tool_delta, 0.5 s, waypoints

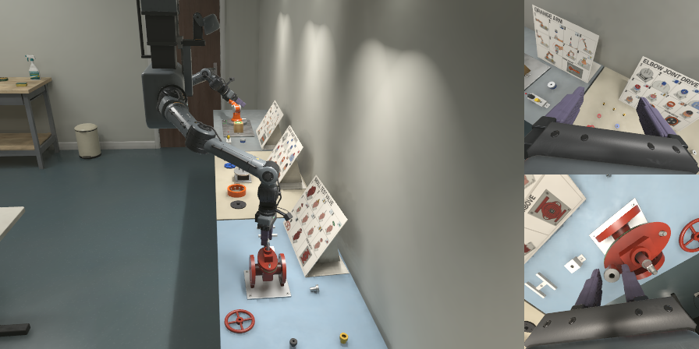R 44 881 1306, 0 100 0, -32 0 -95, 37. L -124 647 2506, 69 64 34, 45 0 -89, 94. Base. Camera 1856, 1 42 91, 100 -3 0

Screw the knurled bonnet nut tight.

R499501501500500499463 L500500500 B500500500
